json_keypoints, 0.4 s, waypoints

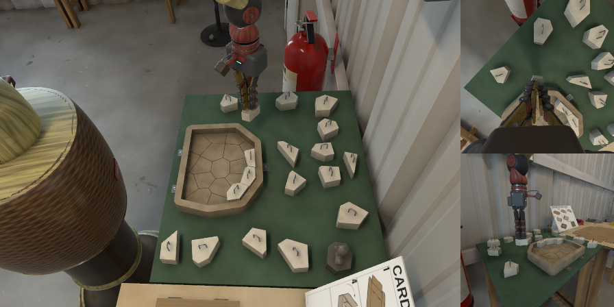R 587 91 113, 0 -1 -100, 55 -83 1, 3. Base. Camera 436 -567 780, 7 60 -80, 97 -23 -9
{"arm": {"points": [586.2, 91.2, 233.4, 580.5, 100.1, 113.3, 593.0, 81.1, 113.4]}, "base": [0.0, 0.0, 0.000]}

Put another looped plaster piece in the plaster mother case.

{"arm": {"points": [570.0, 55.5, 233.6, 572.8, 64.4, 113.5, 567.4, 45.1, 113.7]}, "base": [0.3, 0.8, 0.000]}
